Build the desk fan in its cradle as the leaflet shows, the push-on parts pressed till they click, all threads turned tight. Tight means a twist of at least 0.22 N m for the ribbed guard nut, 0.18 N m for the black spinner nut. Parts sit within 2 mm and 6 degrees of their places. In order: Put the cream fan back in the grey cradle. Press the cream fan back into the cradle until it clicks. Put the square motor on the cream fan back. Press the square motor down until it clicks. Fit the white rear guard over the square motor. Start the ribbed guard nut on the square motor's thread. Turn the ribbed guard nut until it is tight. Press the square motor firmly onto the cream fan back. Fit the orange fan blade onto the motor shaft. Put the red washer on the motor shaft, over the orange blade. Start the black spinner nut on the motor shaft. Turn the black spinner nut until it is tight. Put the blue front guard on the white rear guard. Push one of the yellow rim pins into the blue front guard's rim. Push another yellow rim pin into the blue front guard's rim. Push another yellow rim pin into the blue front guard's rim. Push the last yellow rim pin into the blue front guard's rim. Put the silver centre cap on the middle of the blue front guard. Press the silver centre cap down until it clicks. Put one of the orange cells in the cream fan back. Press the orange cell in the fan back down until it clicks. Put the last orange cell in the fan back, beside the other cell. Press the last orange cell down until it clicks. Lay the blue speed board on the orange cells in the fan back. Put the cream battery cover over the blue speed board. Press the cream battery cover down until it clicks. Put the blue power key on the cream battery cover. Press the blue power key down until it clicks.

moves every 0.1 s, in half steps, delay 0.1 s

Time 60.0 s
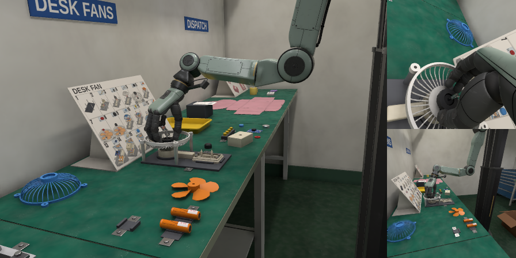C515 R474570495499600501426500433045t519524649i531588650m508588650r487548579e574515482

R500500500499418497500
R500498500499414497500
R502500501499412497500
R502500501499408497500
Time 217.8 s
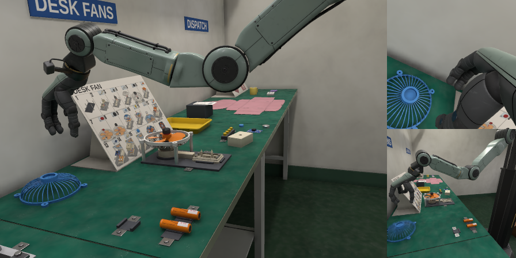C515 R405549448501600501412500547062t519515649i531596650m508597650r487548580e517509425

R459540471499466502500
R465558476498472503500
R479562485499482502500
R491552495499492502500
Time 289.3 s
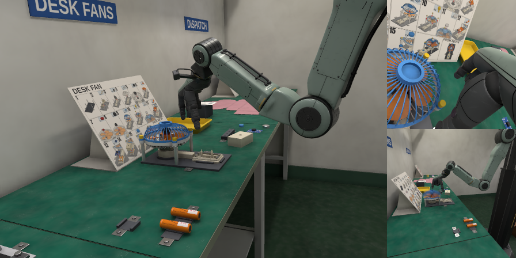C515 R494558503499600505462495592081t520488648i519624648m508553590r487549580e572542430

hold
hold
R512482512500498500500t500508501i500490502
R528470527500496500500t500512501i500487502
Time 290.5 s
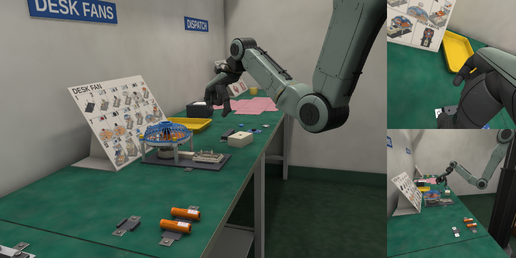C515 R526560533499600503443497582032t522521632i521592634m508553590r487549580e581542440

R573514568500488500500t501504494i501497496
R573512568500488500500t500504499i501496499m500500499r500500499
R573514565499488497500t500500499i500500499m500499500r500499500
R572514567499488497500t499500501i500498499r500500501
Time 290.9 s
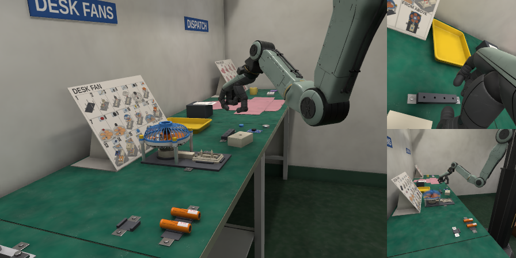C515 R540562546499600502437498577027t522524629i522588631m508553589r487548579e585540449

R573514568500488500500t500505499i501493497m500500498r500500498
R573512565500488500500t500500499i500500501m500501500r500501500
R573512565499488497500t501501499i500500501
R572514567499486497500t501498500i500504501m500500501r500500501
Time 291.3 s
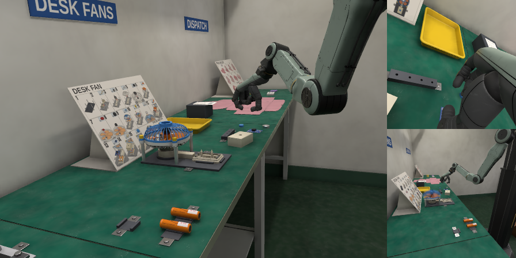C515 R557565561499600501429499571025t522525629i522586630m508553589r487549579e590535461

R572514567500486500500i500502500
R573514565500488500500
R571516564501488498500
R565522558501490498500
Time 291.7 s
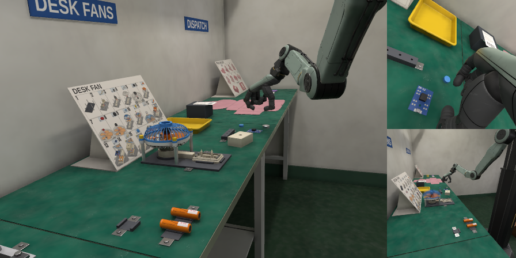C515 R573569576500600500422500563027t522525629i522588630m508553589r487549579e597525476

R542532539501494498500
R519538519
R505526503
hold
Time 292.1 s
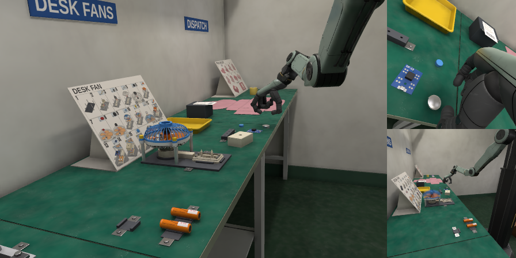C515 R579576581500600499420500560027t522525629i522588630m508553589r487549579e600521482

R498500499
R500500500500498500500
hold
hold
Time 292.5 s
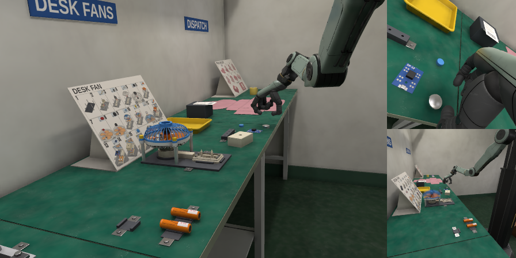C515 R579576581500600500420500560027t522525629i522588630m508553589r487549579e600520482

R494518494
R492538490500502500500
R494548491
R497546493
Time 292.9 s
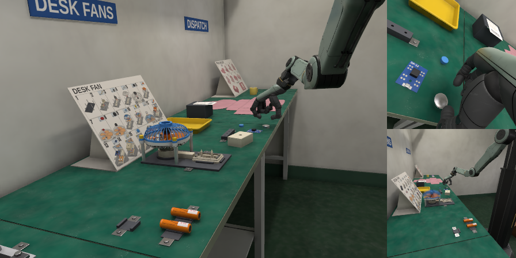C515 R578583580500600499420500560027t522525629i522588630m508553589r487549579e599522480

R498534496
R499524497
R500512500
hold
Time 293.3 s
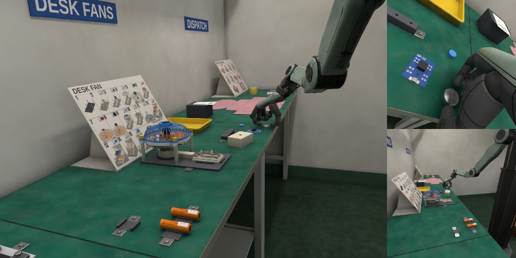C515 R577589579500600499420500560027t522525629i522588630m508553589r487549579e599522480

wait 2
Rt500502500i500498500
Rt500505500i500495500
Rt500505500
Rt500504500i501495500
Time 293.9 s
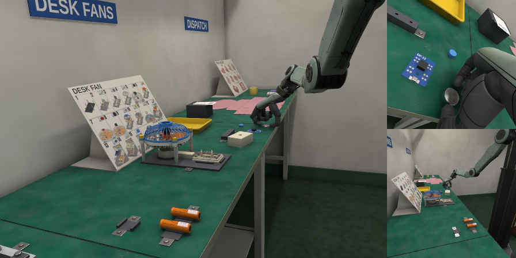C515 R577589579500600500420500560020t522529629i523583630m508553589r487549579e599522480

Ri501495500
Rt500502500i501495500
Rt500502500i500495500
Rt500503500i500495500
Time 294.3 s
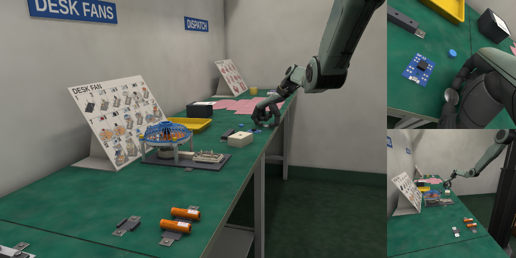C515 R577589579500600500420500560014t522532629i523578631m508553589r487549579e599522480

Rt500502500i499500500
Rt500501499i500499499
Rt500502498i501497498m500500496r500500497
hold
Rt500503499i501495499m500500496r500500496
